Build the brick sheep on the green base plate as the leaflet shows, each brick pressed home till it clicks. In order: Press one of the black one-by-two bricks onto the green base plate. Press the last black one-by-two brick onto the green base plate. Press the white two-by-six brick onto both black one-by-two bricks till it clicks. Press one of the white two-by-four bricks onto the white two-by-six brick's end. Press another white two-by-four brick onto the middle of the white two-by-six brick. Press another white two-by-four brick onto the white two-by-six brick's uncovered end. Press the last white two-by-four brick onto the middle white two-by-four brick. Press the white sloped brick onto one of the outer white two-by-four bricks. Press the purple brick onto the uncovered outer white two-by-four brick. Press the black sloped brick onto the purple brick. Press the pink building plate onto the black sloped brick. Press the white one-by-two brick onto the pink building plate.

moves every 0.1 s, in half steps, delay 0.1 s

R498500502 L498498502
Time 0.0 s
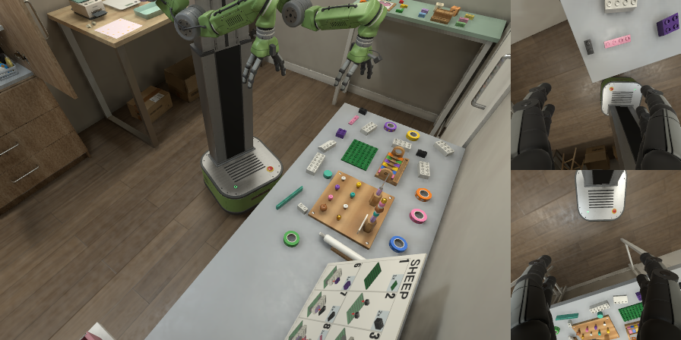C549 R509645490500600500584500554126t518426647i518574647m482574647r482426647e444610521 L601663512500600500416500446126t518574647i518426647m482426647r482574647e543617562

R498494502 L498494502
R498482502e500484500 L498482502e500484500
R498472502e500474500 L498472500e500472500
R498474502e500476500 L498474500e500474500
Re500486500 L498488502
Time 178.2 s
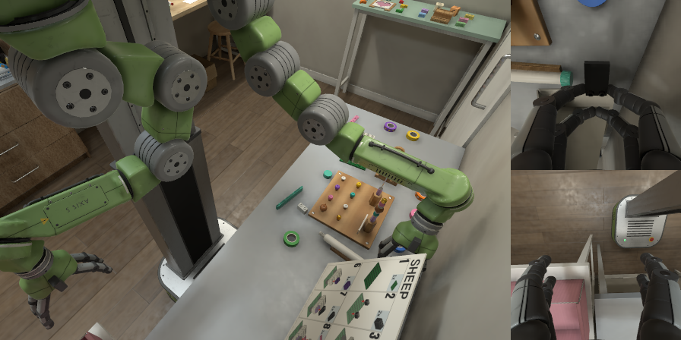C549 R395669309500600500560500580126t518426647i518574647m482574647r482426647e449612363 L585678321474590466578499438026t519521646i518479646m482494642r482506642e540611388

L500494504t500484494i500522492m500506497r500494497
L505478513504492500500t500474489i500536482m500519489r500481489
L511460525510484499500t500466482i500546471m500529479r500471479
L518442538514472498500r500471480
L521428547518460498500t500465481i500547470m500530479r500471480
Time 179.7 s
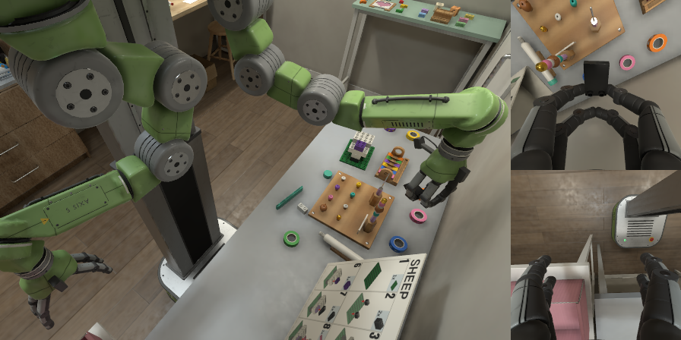C549 R395669309500600500560500580126t518426647i518574647m482574647r482426647e449612363 L609649360502600491587503548024t519520646i518479646m482495641r482505641e541604400

L536522578510434499500
L523522579510434497500
L509520580511436495500
L500518576511436493500
L488518575509436491500
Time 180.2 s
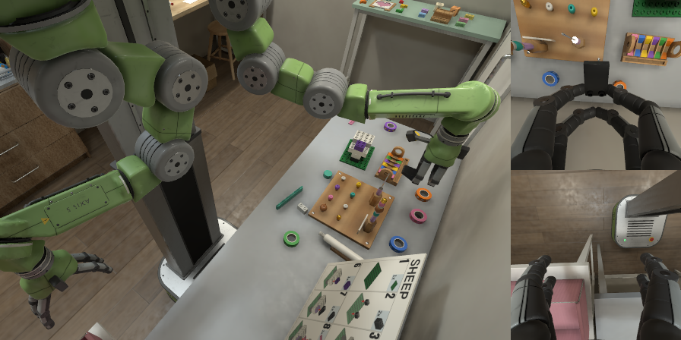C549 R395669309500600500560500580126t518426647i518574647m482574647r482426647e449612363 L617655382506600503542495590024t519520646i518479646m482495641r482505641e541606407

L480518576509438489500
L474516574509438487500
L470514573510438485500i501548470r500471480e455530523
L466512573510440483500e449530523
L462510572508440481500e445526522
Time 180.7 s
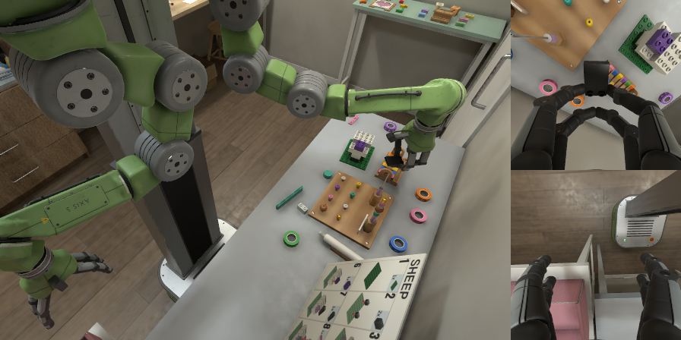C549 R395669309500600500560500580126t518426647i518574647m482574647r482426647e449612363 L611660403512598516482486597024t519520646i518479646m482495641r482505641e529613414

L456506570508442479500e443524520
L452504569508442479500i501548470e439524519
L450502567507444477500i501548470e438522519
L451502565507448475500i501548470
L455506561507454477500i501548470
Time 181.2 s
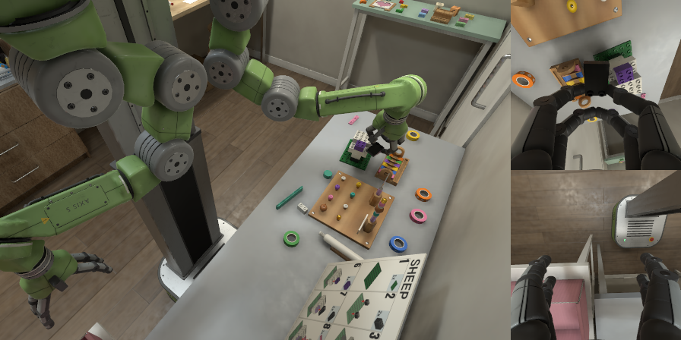C549 R395669309500600500560500580126t518426647i518574647m482574647r482426647e449612363 L601662421519594529435489576024t519520646i518479646m482495641r482505641e515618419

L464508550504462480500i501548470
L478514536504476486500i501548470
L490518521503486492500i501548470
L495512509i502548470
Li502548470
